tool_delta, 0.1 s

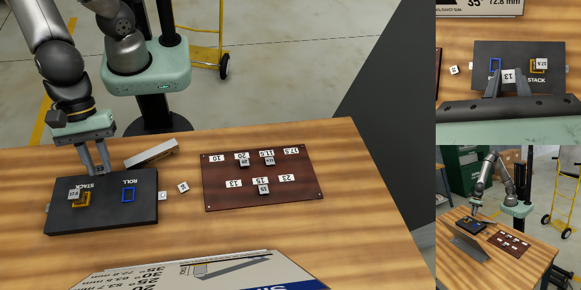R -256 507 269, 13 84 -52, -97 1 -23, 23. Camera 1446, 1 84 54, 100 -1 0

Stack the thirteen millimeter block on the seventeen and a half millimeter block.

R493546489494500509477
